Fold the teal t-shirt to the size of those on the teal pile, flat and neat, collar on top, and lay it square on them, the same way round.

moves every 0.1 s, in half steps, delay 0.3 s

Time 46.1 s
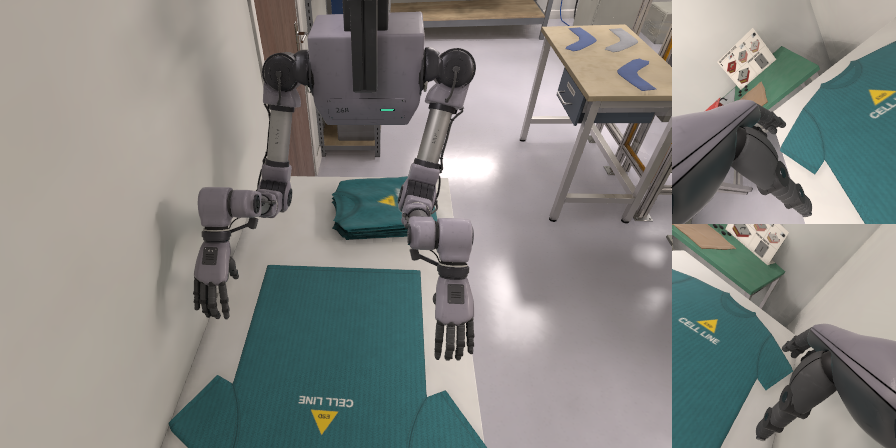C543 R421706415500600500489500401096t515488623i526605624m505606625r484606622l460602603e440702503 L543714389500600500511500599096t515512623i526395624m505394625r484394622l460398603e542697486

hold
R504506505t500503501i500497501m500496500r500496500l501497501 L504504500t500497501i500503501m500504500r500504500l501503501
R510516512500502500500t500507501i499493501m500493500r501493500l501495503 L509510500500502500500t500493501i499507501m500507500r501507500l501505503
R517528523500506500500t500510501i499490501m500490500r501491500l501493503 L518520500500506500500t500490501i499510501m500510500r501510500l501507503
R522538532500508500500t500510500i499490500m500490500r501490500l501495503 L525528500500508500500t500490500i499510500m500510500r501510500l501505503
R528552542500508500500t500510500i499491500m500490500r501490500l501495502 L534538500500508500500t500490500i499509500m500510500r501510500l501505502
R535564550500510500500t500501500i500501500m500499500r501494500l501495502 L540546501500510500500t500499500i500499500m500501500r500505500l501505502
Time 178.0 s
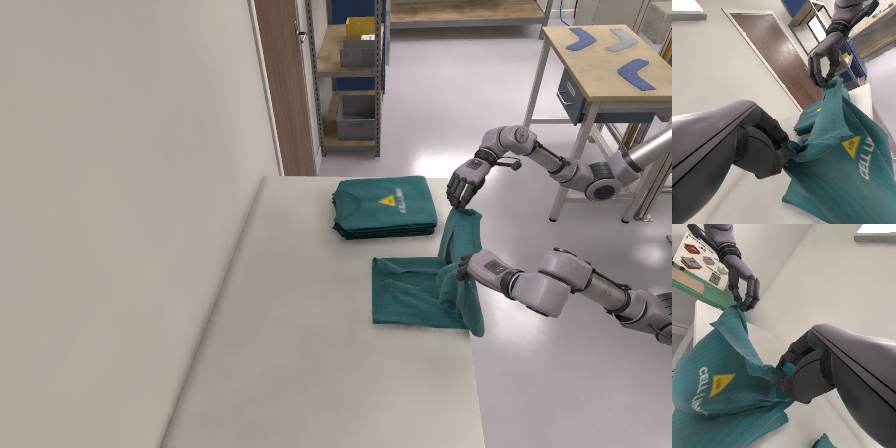C543 R576710490467588467438453437000t515547620i522563626m505562626r489555623l470555610e678708507 L569710425475588540546547425000t514451619i522440626m505439626r489447622l470445609e665707387

R532500494 L534500495 B517499500
R535500494 L535500494 B518500500
R533500493 L533500493 B517500499
R533500493 L533500493 B517499499
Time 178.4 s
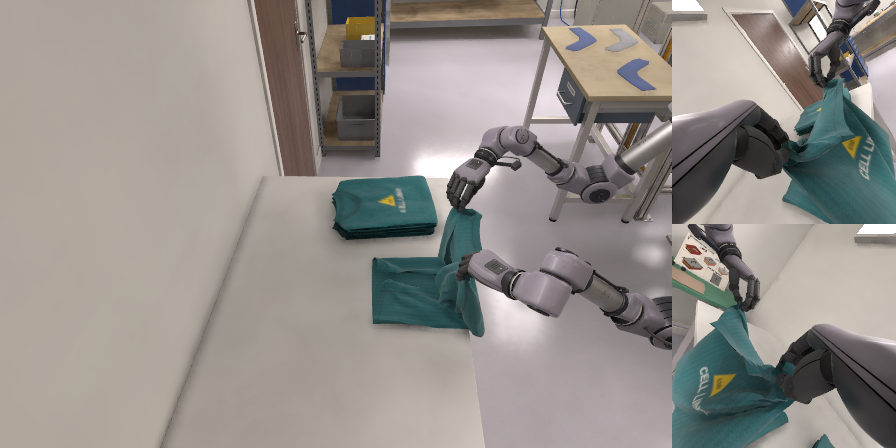C543 R576710490467588466439453437000t515547620i522563626m505562626r489555623l470555610e677711508 L569710426475588540546547425000t514451619i522440626m505439626r489447622l470445609e664711387

R534500495 L536502496 B517499500
R534500495 L536502496 B518499500
R532500494 L532498494 B517499499
R533500493 L533498493 B517499499
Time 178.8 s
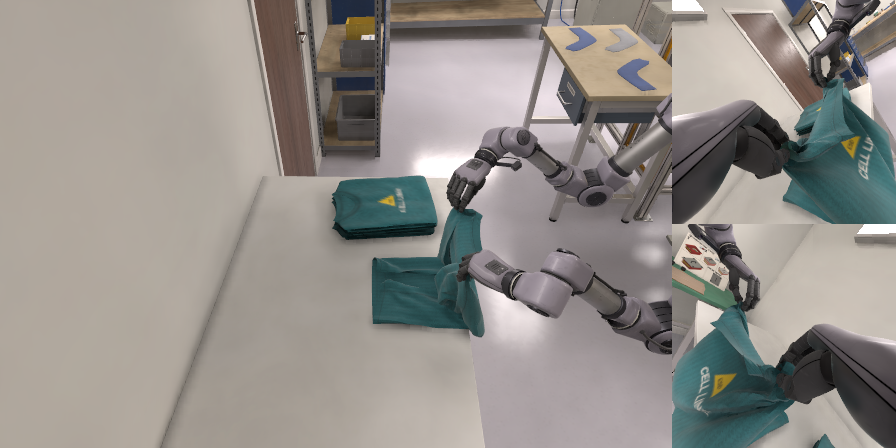C543 R576710490467588466438453437000t515547620i522563626m505562626r489555623l470555610e676714509 L569710425475588540546547425000t514451619i522440626m505439626r489447622l470445609e662714387

R534500495 L532500494 B516500500
R532500494 L532502494 B516500500
R531500494 L531500494 B516500499
R530500495 L530500495 B515499499
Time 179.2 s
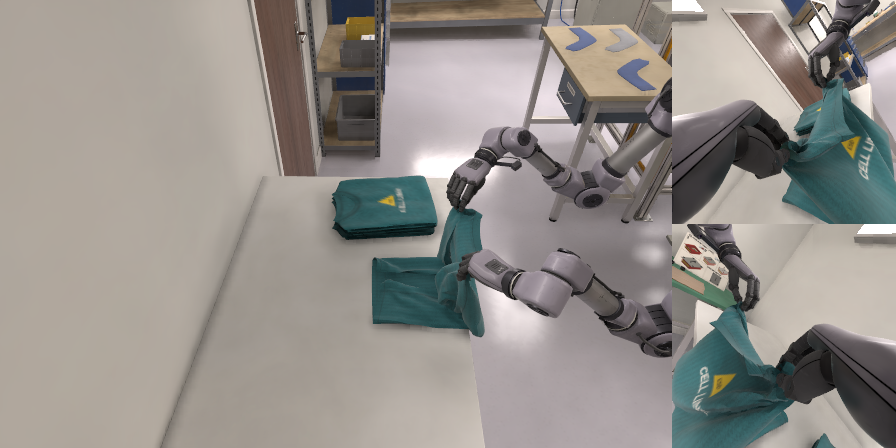C543 R576710490467588467438453437000t515547620i522563626m505562626r489555623l470555610e675717510 L569710426475588540546547425000t514451619i522440626m505439626r489447622l470445609e661717387

R527500496 L527500496 B514499500
R527500496 L530502495 B514499500
R525500495 L525500495 B514500500
R525500495 L525500495 B513500499
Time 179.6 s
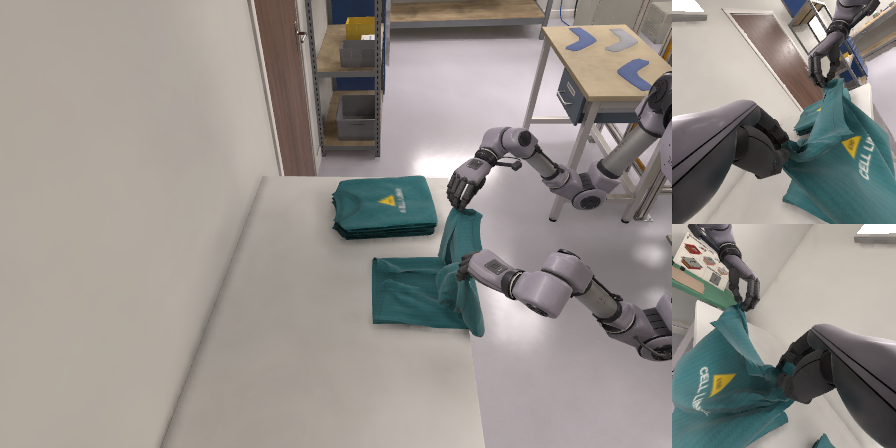C543 R576710490467588467438453437000t515547620i522563626m505562626r489555623l470555610e674719510 L569710425475588540546547425000t514451619i522440626m505439626r489447622l470445609e660719386

R522500496 L522500496 B512499499
R522500496 L522500496 B511499500
R522500498 L522500498 B510500500
R520500497 L518500496 B510500500
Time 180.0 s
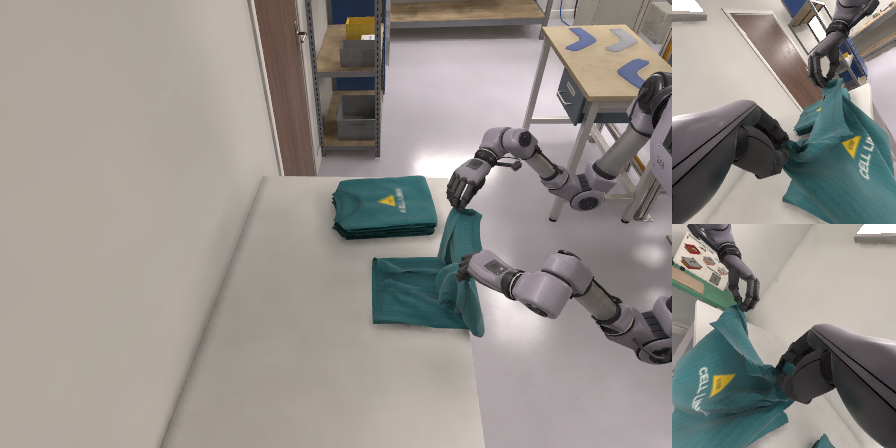C543 R576710490467588467438453437000t515547620i522563626m505562626r489555623l470555610e673720511 L569710425475588540546547425000t514451619i522440626m505439626r489447622l470445609e659721385

R518500496 L518500496 B509500500
R514500499 L517500498 B508499500
R513500498 L514500499 B507499499
R513500498 L513500498 B506500499
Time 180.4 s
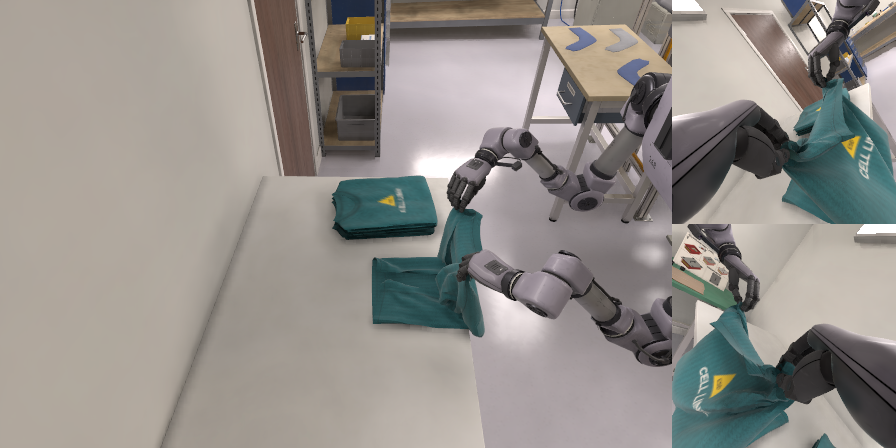C543 R576710490467588467438453437000t515547620i522563626m505562626r489555623l470555610e673721512 L569710425475588540546547425000t514451619i522440626m505439626r489447622l470445609e658721384

R510498498 L510500498 B505500500
R508500498 L508500498 B505500500
R507500499 L507500499 B504500500
R504500500 L504500500
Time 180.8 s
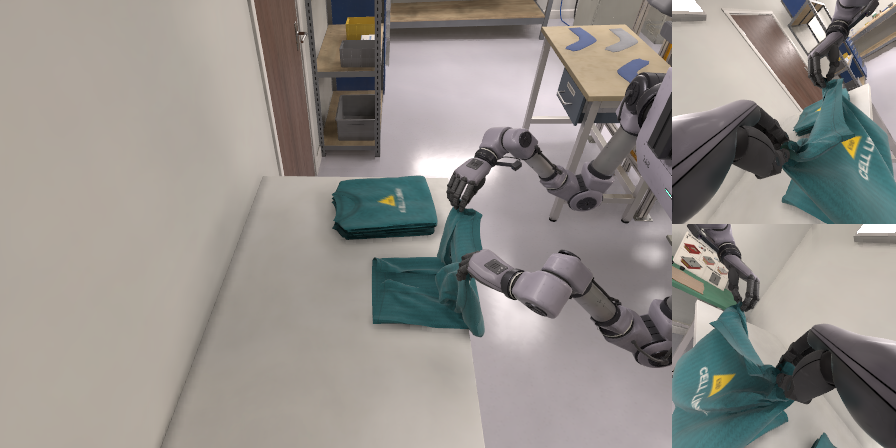C543 R576710490467588467438453437000t515547620i522563626m505562626r489555623l470555610e673722512 L569710426475588540546547425000t514451619i522440626m505439626r489447622l470445609e658722383

B501500500
R503500499 L503500499
hold
R500500500
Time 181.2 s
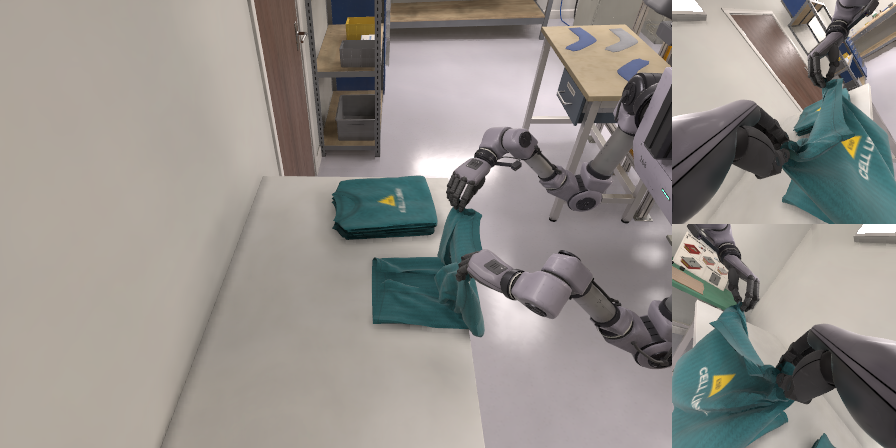C543 R576710490467588467438453437000t515547620i522563626m505562626r489555623l470555610e672722512 L569710425475588540546547425000t514451619i522440626m505439626r489447622l470445609e658722383

hold
hold
hold
hold
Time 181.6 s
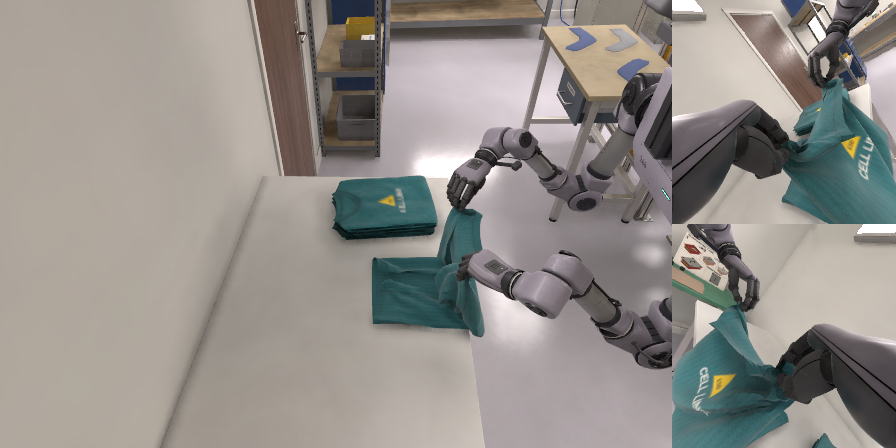C543 R576710490467588466438453437000t515547620i522563626m505562626r489555623l470555610e672722512 L569710425475588540546547425000t514451619i522440626m505439626r489447622l470445609e658722383

hold
hold
hold
hold
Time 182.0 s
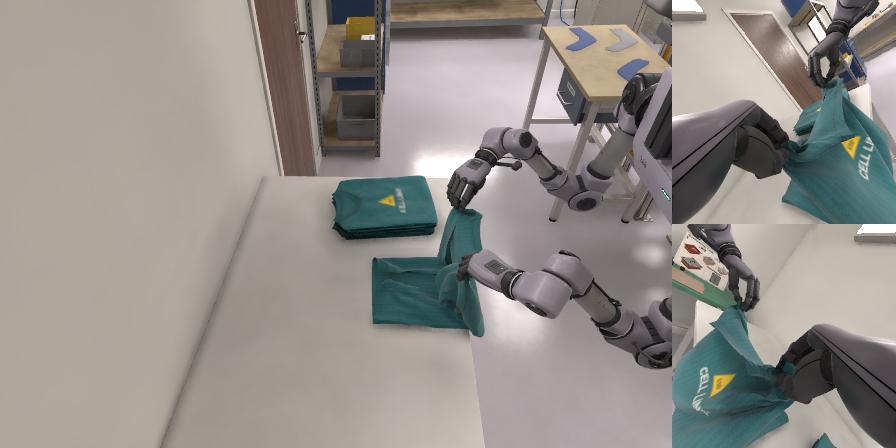C543 R576710490467588467438453437000t515547620i522563626m505562626r489555623l470555610e673722512 L569710425475588540546547425000t514451619i522440626m505439626r489447622l470445609e658722383

hold
R493504501 L493506501
R486510501 L486510501
R480514503 L480512503
R480514503 L480514503498500499500
R478518504501500498500 L478518502
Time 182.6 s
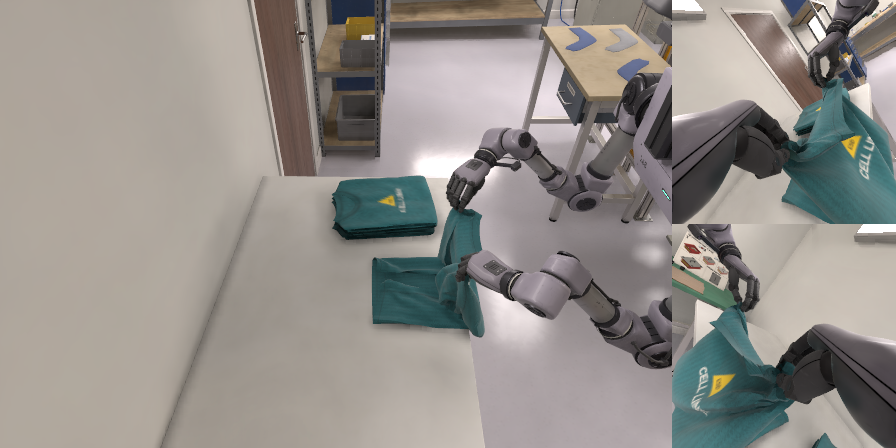C543 R575711490467588467438453437000t515547620i522563626m505562626r489555623l470555610e672722512 L568711426476588540546547425000t514451619i522440626m505439626r489447622l470445609e657722383

R474518502503500499500 L474518502
R470520502503500499500 L470520502498498499500
R469524504 L469524504
R465528506503500499500 L466528505496500498500
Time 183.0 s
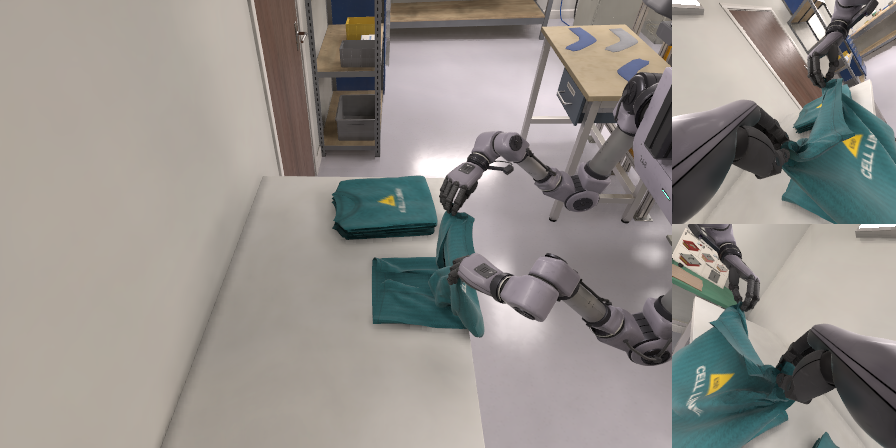C543 R571714491468589467438454437000t515547620i522563626m505562626r489555623l470555610e670722512 L563714426476589540546546424000t514451619i522440626m505439626r489447622l470445609e655722385

R463528505504500497500 L461528504
R459530505 L457530504496500500500
R456534506504500497500 L456534506496498500500
R455536508504500497500 L456536506495498497500
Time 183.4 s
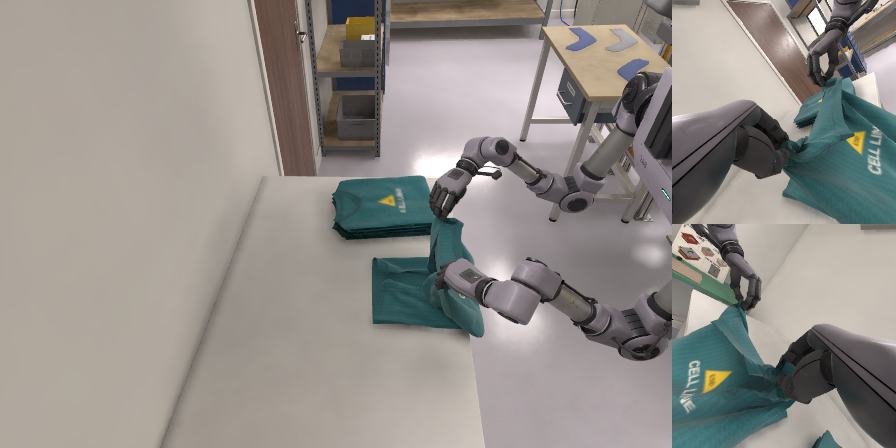C543 R564720492469589468438455436000t515547620i522563626m505562626r489555623l470555610e664721510 L556720427477590538547545424000t514451619i522440626m505439626r489447622l470445609e650721387

R452536504505502496500 L454538505495500497500
R452538504505502496500 L452538504495500497500
R454538505506500497500 L452538504495500497500
R456538506506500497500 L456538506493500496500
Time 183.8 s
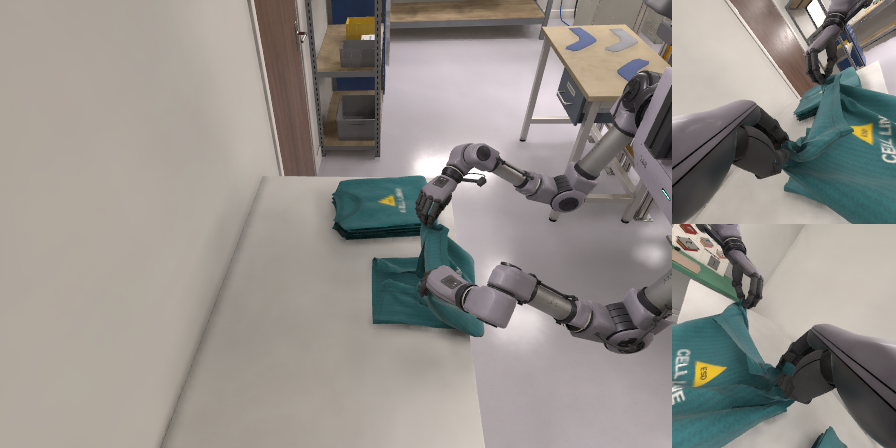C543 R554728493471591470437458435000t515547620i522563626m505562626r489555623l470555610e657719509 L547728428479591535548541423000t514451619i522440626m505439626r489447622l470445609e644719390

R454536505505500496500 L456536506492498498500
R459534505505502496500 L459534505494498499500
R463532505506502497500 L461534504493500496500
R466530505507500495500 L466530505493500496500
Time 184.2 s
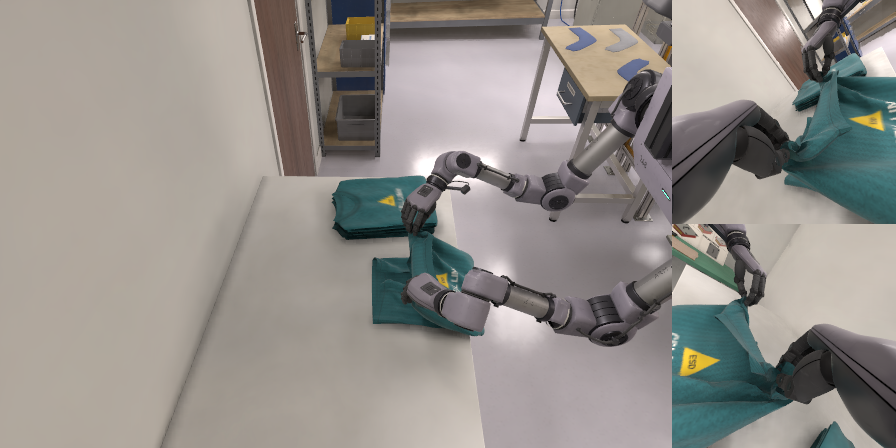C543 R544736494474593473435463433000t515547620i522563626m505562626r489555623l470555610e648716507 L537736429481593532549537421000t514451619i522440626m505439626r489447622l470445609e635716393

R467526503506500497500 L469526504495500497500r500501500
R471524503506500497500 L471524503495500497500
R477522501505500496500 L477522501495500497500t507471481
R478520502504500497500 L478518502494498499500
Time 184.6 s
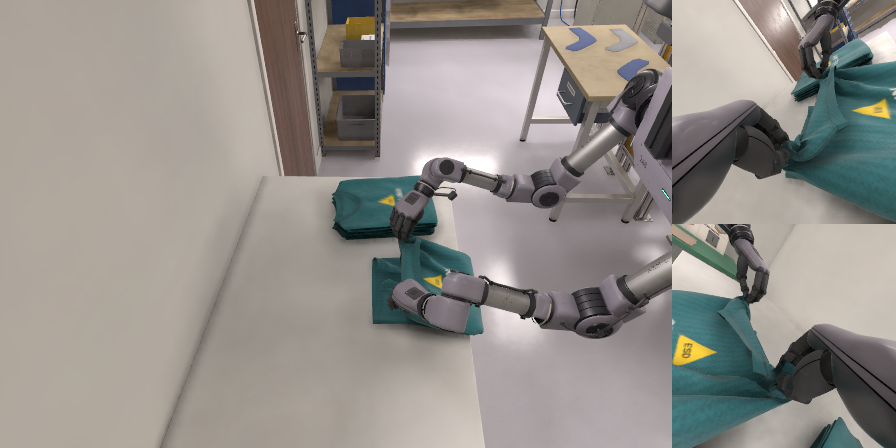C543 R536743495478595477434468432000t515547620i522563626m505562626r489555623l470555610e640712507 L529743430483595527550532419000t514451620i522440626m505439626r489447622l470445609e628712396

R480516503504502497500 L480516503496498498500
R483516502504502497500 L483516502496500498500
R486514501504500497500 L486514501496500498500l500501500
R492508502 L490506502
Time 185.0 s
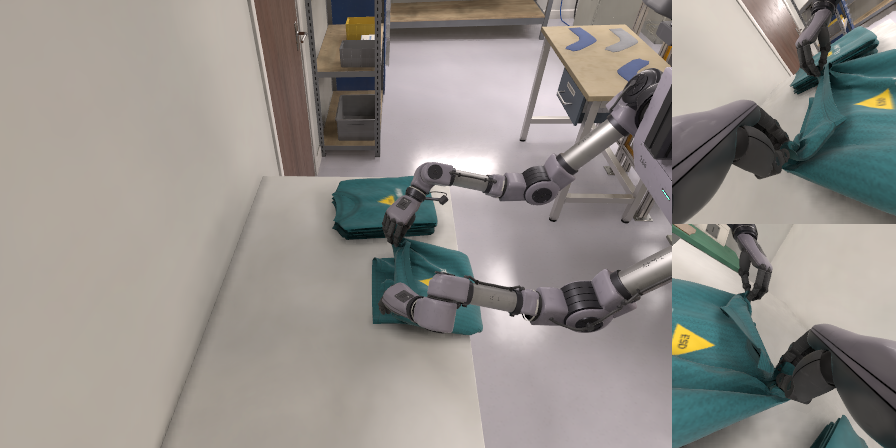C543 R531748496480596480433472431000t515547620i522563626m505562626r489555623l470555610e634708506 L524747431485596524551528418000t513451619i522440626m505439626r489447622l470445609e622708397

R497502501l500499500 L497502501
hold
hold
hold
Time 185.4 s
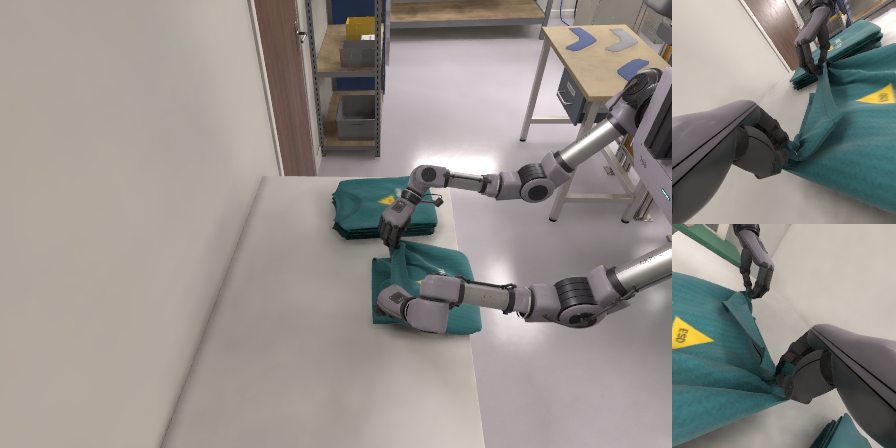C543 R529750496482597481433474431000t515547620i522563626m505562626r489555623l470555610e630705506 L521750431486596523551526418000t513451619i522440626m505439626r489447622l471446609e618705398

hold
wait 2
R497502501 L497504501498500499500
R496506500501500498500 L495506504
R491508500504500497500 L493508505498500499500
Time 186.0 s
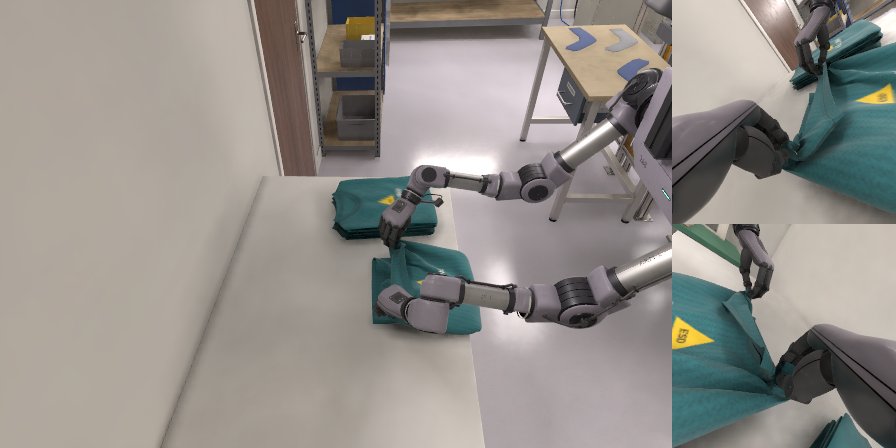C543 R529750496482597482433474431000t515547620i522563626m505562626r489555623l470554610e630705506 L522750431486597522551526418000t513451619i522440626m505439626r489447622l471446609e618705398

R489510499504500497500 L492510507496500498500
R488514498504500497500 L489514508495500497500
R488518498505500496500 L487518511495500497500
R486518497505500496500 L487518511494500499500
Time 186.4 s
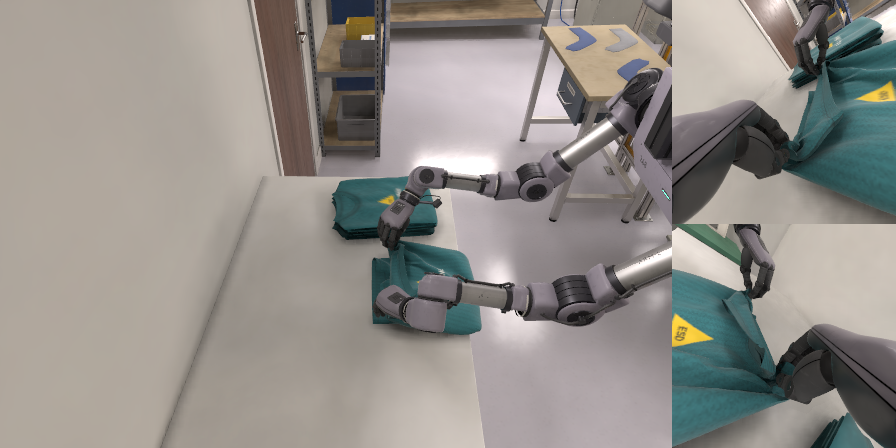C543 R528751496483597483432476431000t515547620i522563626m505562626r489555623l470554610e629704506 L521751431487597521551525418000t513451619i522440626m505439626r489447622l471446609e617704399

R487518495505500496500 L488518510494500499500
R488514496 L491514509495500497500
R490512497504500497500 L492512507
R492510498 L493508505498500499500
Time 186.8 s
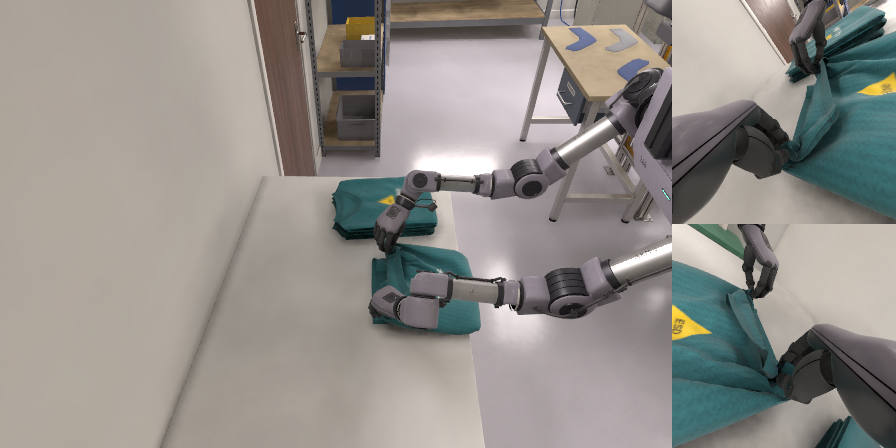C543 R525755496486598485432480430000t515547620i522562626m505561626r489555623l470554610e624700505 L518755434489598517551520417000t513451619i522440626m505439626r489447622l471446609e613700401

R494506499 L495508504498500499500
R497504501501500498500
hold
hold
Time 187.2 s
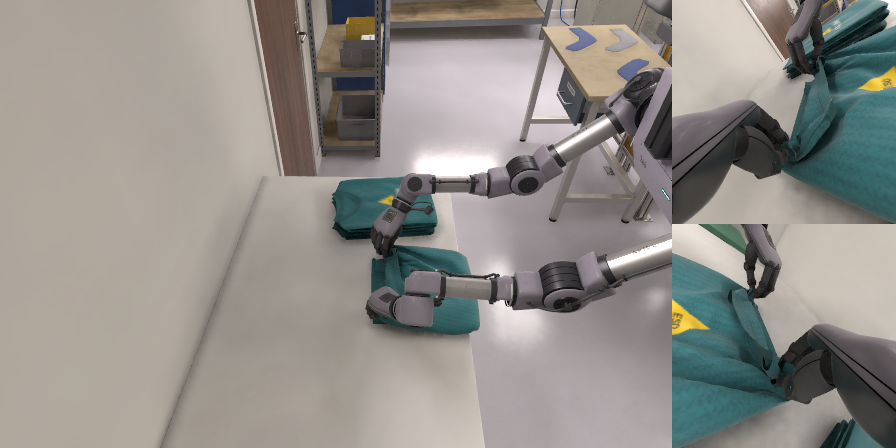C543 R523758495488598487431482429000t515547620i522562626m505561626r489555623l470554610e621696504 L517758435491598515552518416000t513451619i522440626m505439626r489447622l471446609e610697403

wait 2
R500500500
Rr500499499
Rt504524487i498477491m500488495r500501499l500502500 Lt506478488i498521491m500512495r500498500l500498500
Rt501505497i499489496m500495497r500505499l499506500 Lt503497498i499509496m500505497r499493500l499494500
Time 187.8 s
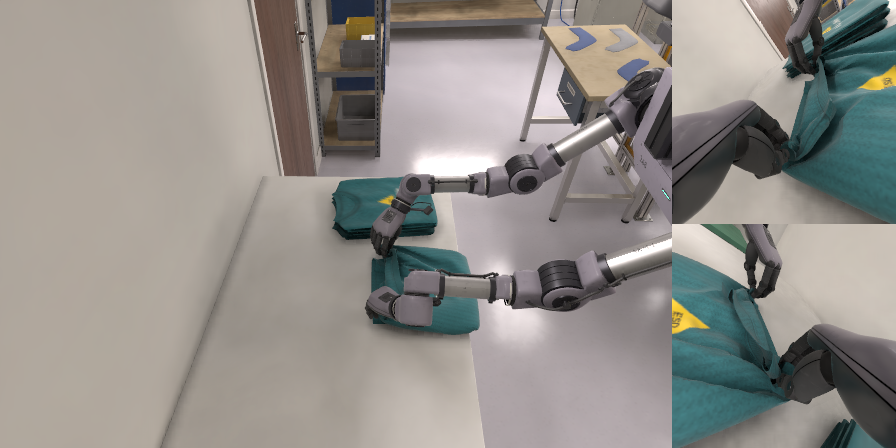C543 R523758495488599488431483429000t515547620i522562626m505561626r489555622l470554610e620695504 L517758435491598515552517416000t513451619i522440626m505439626r489447622l471446609e609696403

Rt500488503i500499499m500501499r499508500l498508500 Lt502515504i500499499m500499499r499492499l498490500
Rt500484504i500501500m500502500r499508500l498508500 Lt502519505i500496500m500498500r499492500
Rt499484504i500503500m500503500 Lt502519504m500496500l499495500
Ri500502500 Lt500509502r500497500
Rt500498500m500501500 Lt500502500m500499500
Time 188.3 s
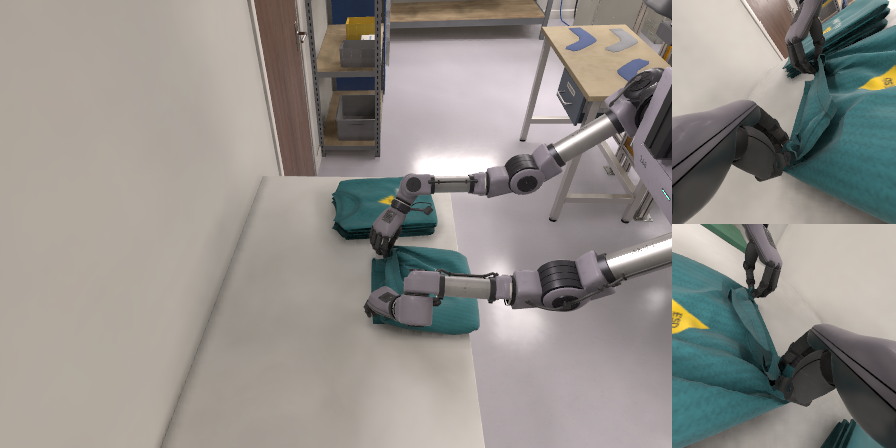C543 R523758495488599488431483429006t516540622i522561625m505562625r488561622l469561610e620695504 L517758435491598515552517416004t514459622i522440625m505439625r488440621l469439609e609696403

Lr500499500l500499500
Rt500498499i500504500m500503500r500503500l499503500 Lt500502500i500496500m500496501r500496500l499496500
Rt500496500i500505500m500504500r500505500l499505500 Lt500504500i500495500m500496500r500495500l499495500
Rl499504500
Rr500502500
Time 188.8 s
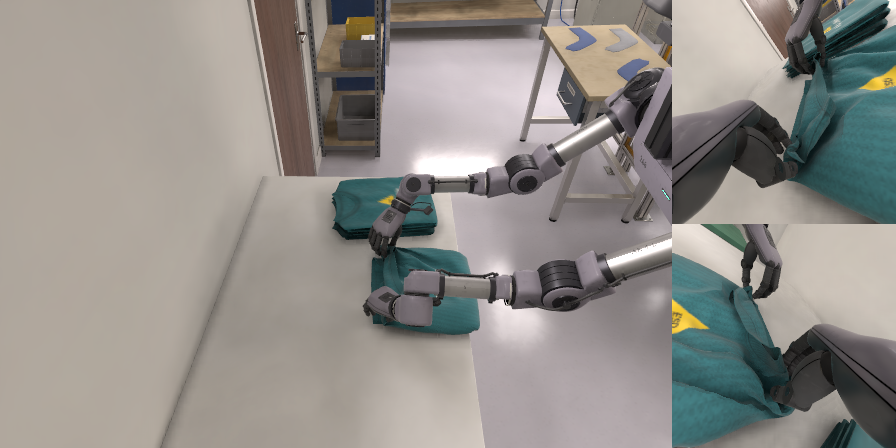C543 R523758495488599488431483429020t515529625i522563625m505564625r488564622l468565610e620695504 L517758435491598515552517416020t515471624i522436625m505436625r488436622l468435609e609696403

Lm500499500
hold
Rt500496500i500504500m500504500r500504500l499503500 Lt500504500i500496500m500496500r500496500l499497500
Rl499504500 Lm500496500l499496500
hold
Ll500499500
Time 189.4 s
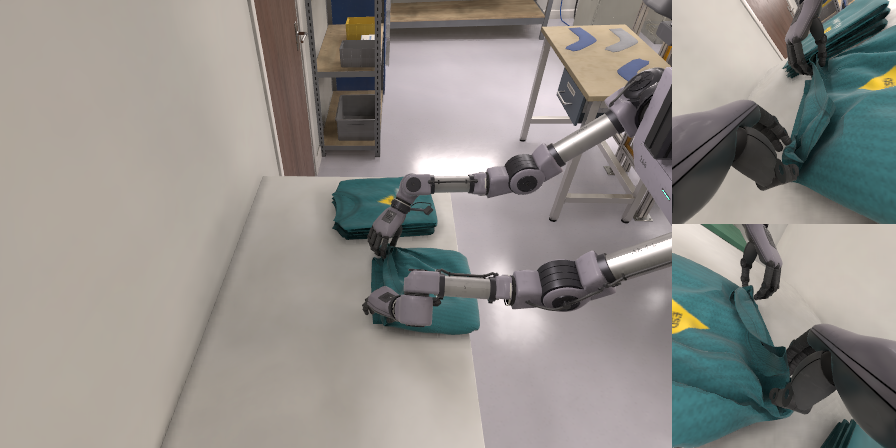C543 R523758495488599488431483429028t515525625i522568625m505568625r487569622l467569610e620695504 L517758435491598515552517416028t515475624i522432626m505432625r487431622l467430609e609696403

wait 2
Rt500497500i500502500m500502500r500502500l500502500 Lt500502500i500498500m500498500r500498500l500498500
hold
Rt500498500m500502500 Lt500502500
hold
R500496500 L498496499
R497492501 L496492498
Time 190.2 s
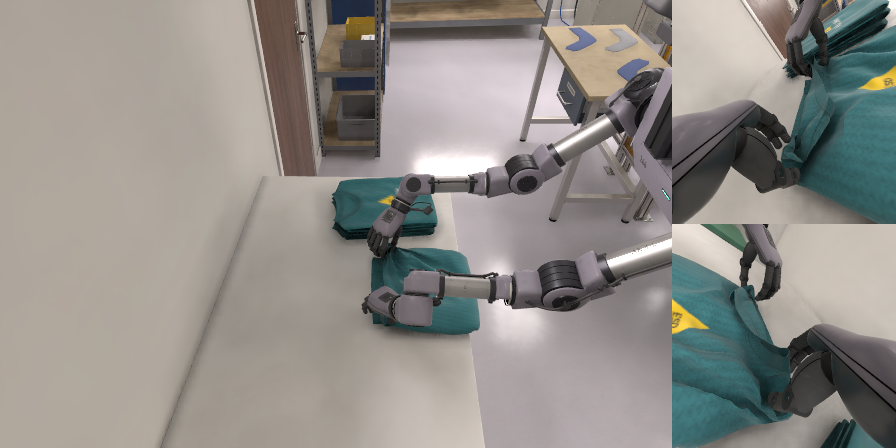C543 R523758495488599488431483429039t515520624i523574625m505574625r487574622l466575610e620695504 L517758435491598515552517416039t515480624i523426626m505426625r487426622l466425609e609696403

R497488501 L496486498
R496484503 L496484500
R499484502 L496484498
R499482502 L498482499
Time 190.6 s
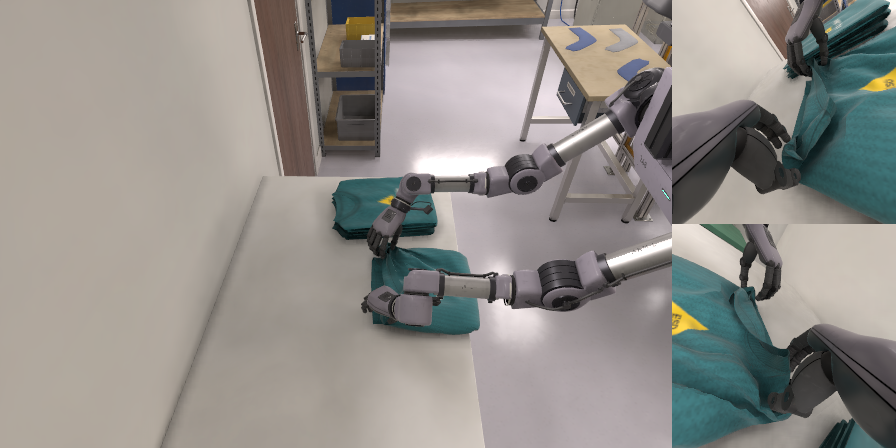C543 R523757495488599488431483429040t515520624i523574625m505574625r487575622l466575610e620695504 L516757435491598515552517416040t515480624i523426626m505426625r487426622l466425609e609696403

R499478502 L499478497
R501474503 L499474497
R504468505499502502500 L503468495
R510464503 L507462495
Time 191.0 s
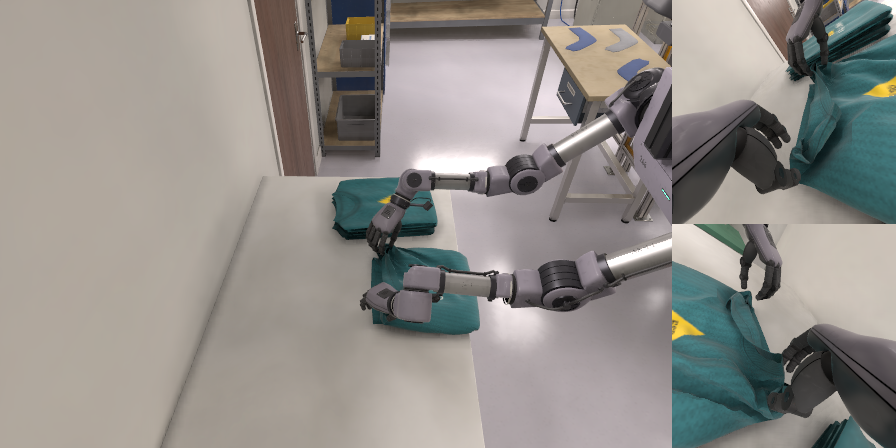C543 R522753496488599488431483429040t515520624i523574625m505574625r487575622l466575610e620696504 L516753435491598515552517416040t515480624i523426626m505426625r487426622l466425609e609696403

R521454502497502501500 L522452493502500501500
R533442502496502503500t500499500i500501500 L534442491504498502500t500501500m500499500r500499500
R549440501495502504500t500496500i500504500m500504500r500504500l499504500 L547440489505496503500t500504500i500496500m500496500r500496500l499496500
R559436500495502504500t500499500i500501500m500501500r500501500l500501500 L558436488506496501500t500501500i500499500m500499500r500499500l500499500
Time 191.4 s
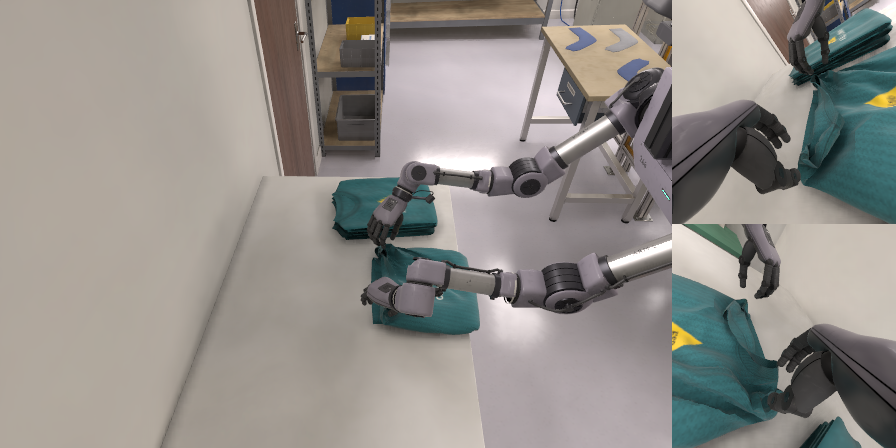C543 R524746496487598487431482430040t515520624i523574625m505574625r487575622l466575610e623698504 L517745434490598515552518416040t515480624i523426626m505426625r487426622l466425609e611698403

R564444500495502504500t500497500i500503500m500503500r500503500l499503500 L563444488506498501500t500503500i500497500m500497500r500497500l499497500
R562450499494504503500t500499500i500501500m500501500r500501500l500501500 L561450487505498503500t500501500i500499500m500499500r500499500l500499500
R563460497494502503500t500496500i500504500m500504500r500504500l499504500 L561460487505498503500t500504500i500496500m500496500r500496500l499496500
R563466497495502504500t500493500i501506500m500506500r499507500l499505500 L560466489505498503500t500507500i501493500m500494500r499494500l499495500
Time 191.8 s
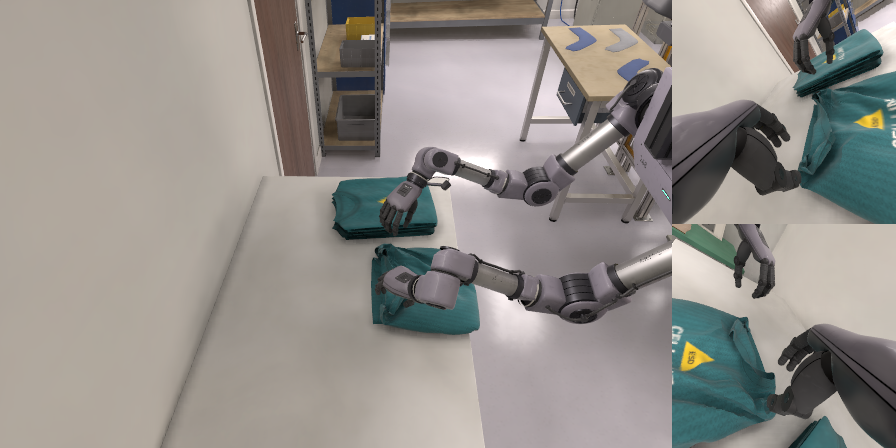C543 R534732496483597485430477432044t515517624i523576625m505577625r487577622l466577610e632707504 L527732431488598518553522418044t515483624i523424626m505423625r487423622l466423609e621706402

R562472499495502504500t500490500i501509500m500509500r499509500l498509500 L560472489506498501500t500510500i501491500m500491500r499491500l498491500
R560474498495500502500t500491500i501509500m500509500r499508500l498507500 L560474489506500501500t500509500i501492500m500491500r499491500
R558476497495500502500 L559478491505500503500
R558478497495502504500l500501500 L558478492505500503500m500498500l500499500
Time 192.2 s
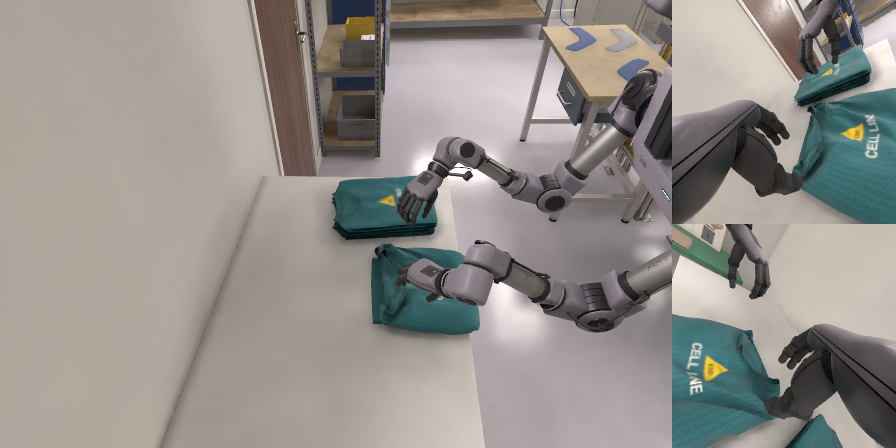C543 R548723496479596482429472435055t515512625i524582625m505582625r486583622l464583610e643714504 L540723429484596521554527420056t515488624i524418626m505418625r486418622l464417610e631713401

R558484497495500504500r500501500l500501500 L557482491505500503500
R554488497496500503500 L552486491505498503500l500499500
R549488497496500503500 L549490492
R547492497496500503500 L547492493504500500500
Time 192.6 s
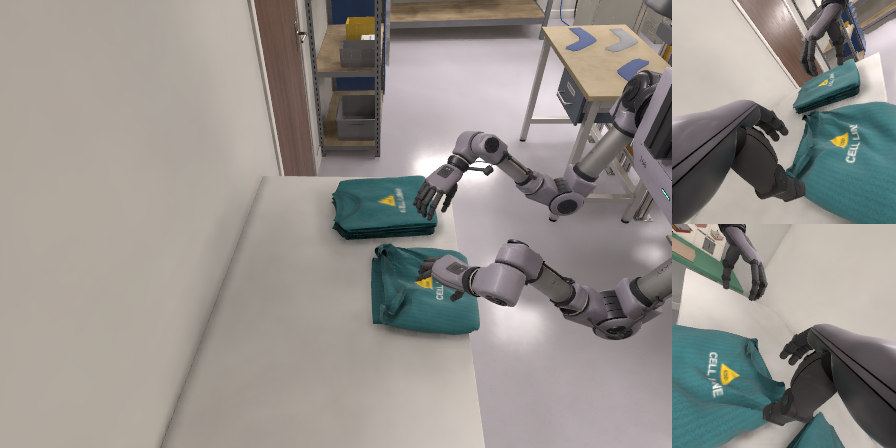C543 R560718495476595479430468437070t515505624i524589625m505589625r485589622l463589609e654718505 L553718427482595525554531422069t515495624i524411626m505411625r485410622l463412609e642718398

R542494497496500503500 L542494493504500502500
R540496496 L540496494504500502500
R539498498497500501500 L540498494504500502500
R538500497496500503500 L537500495
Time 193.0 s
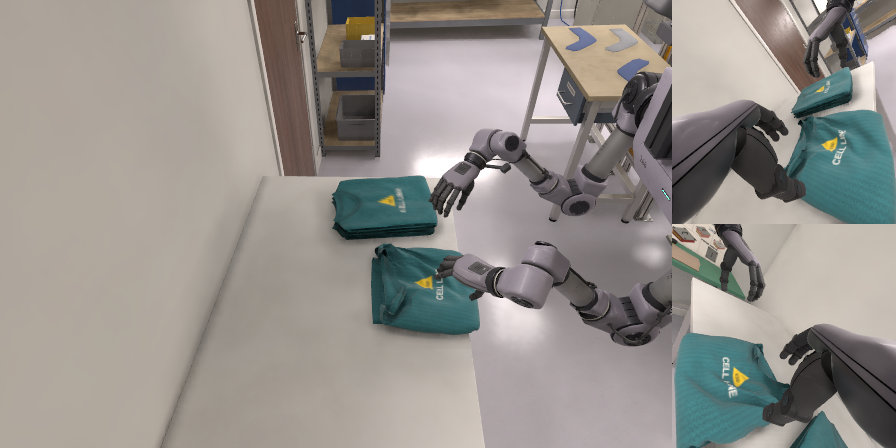C543 R571716495473594477430465437070t515504624i524589625m505590625r485589622l463589609e665721507 L563716425480594528554534423070t515496624i524411626m505411626r485410622l463411609e651721396

R524500497 L524500497502500501500
R509500500
hold
hold
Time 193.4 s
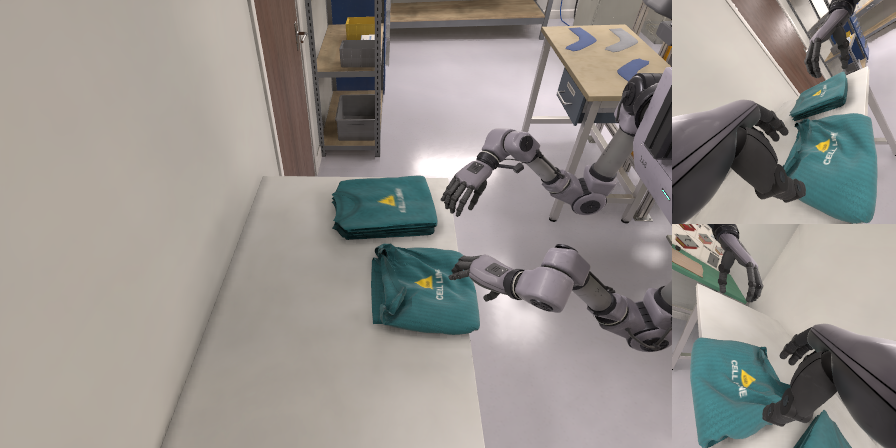C543 R579716494472593475431462438070t515504624i524589625m505590625r485589622l463589609e674723509 L571716424478593530554537424070t515496624i524411626m505411626r485410622l463411609e660723393

R509506496496502503500t500499500i500501500m500501500r500502500l500501500 L509506500504500502500t500501500i500498500m500499500r500499500l500499500
R517512493495502504500t500497500i500503500m500503500r500503500l499503499 L520512501507498504500t500503500i500496500m500497500r500497500l499497499
R523516490494502506500 L524516501507498504500
R521514491494502508500 L522516505509498505500
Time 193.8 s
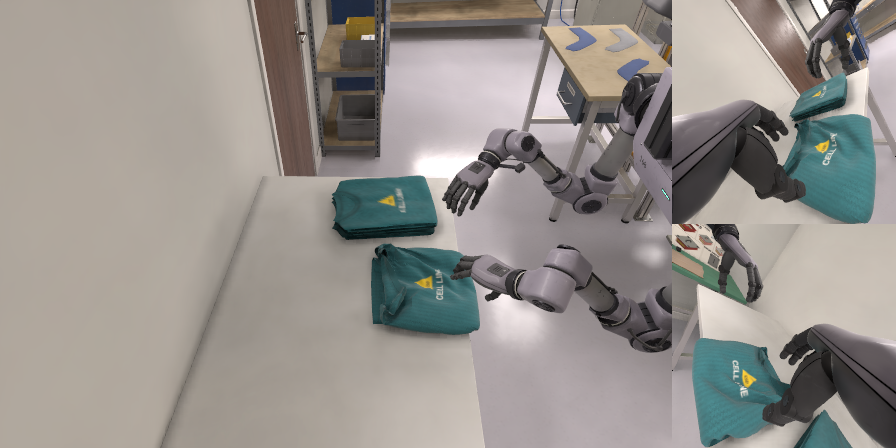C543 R580716494471592475431462439070t515504624i524589625m505590625r485589622l463589609e675723510 L572715424478593530554538425070t515496624i524411626m505411626r485410622l463411609e661723393

R521514491494502508500 L523516503508498506500
R523518492492504507500 L526518502510496507500
R526522489491504509500 L528520503510496507500
R526522489492504511500 L528522503510496507500
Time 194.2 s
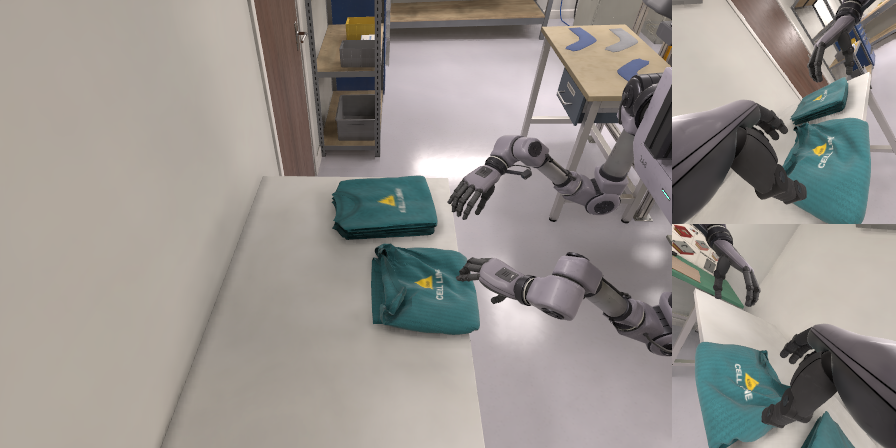C543 R584718492466590471432456442076t514502624i525592625m505592625r485592622l462592608e684723509 L576719425474590535554544428076t515498624i525408626m505408625r485408622l462408608e669723391

R526522489492504511500 L529524504511496508500
R527526487490504511500 L529526504513496509500
R527530487489504512500 L528530506515496510500
R525532486490504515500 L527532505514496512500
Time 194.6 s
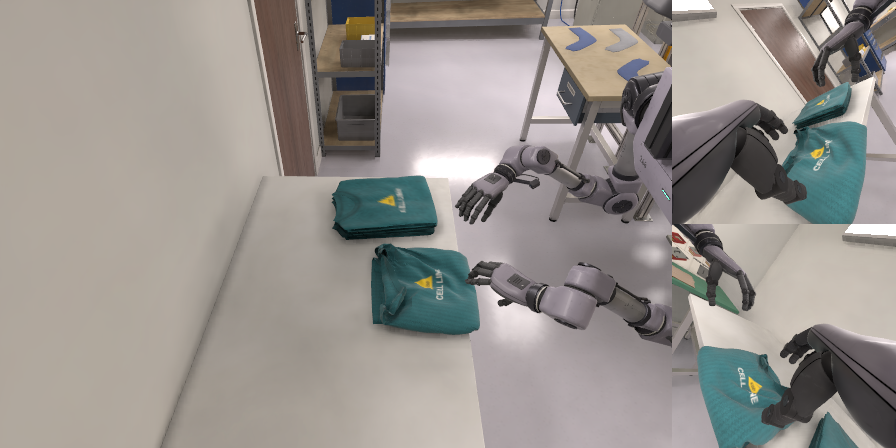C543 R589723489459585467434448446076t514502624i525592625m505592625r485592622l462592608e696722508 L582723426468586541553552433076t515498624i525408626m505408625r485408622l462408608e682723389

R524534488490504515500 L526534507514496512500
R522536489488504514500 L524536506514496512500
R516536491487506516500 L518536505516494513500
R510538489489506517500 L513538505516494513500
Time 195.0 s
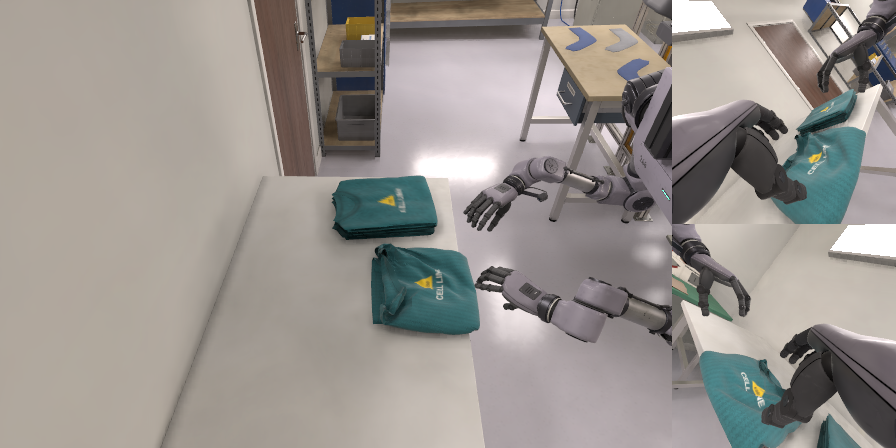C543 R594729486450578462438438453076t514502624i525592625m505592625r485592622l462592608e709719507 L588729427460578548550562440076t515498624i525408626m505408625r485408622l462408608e695720385

R507540490489506517500 L511540506515494515500
R506540492489506517500 L508540506515494515500
R508540493489506517500 L508542506515494515500
R506542492489504517500 L508542506513496514500
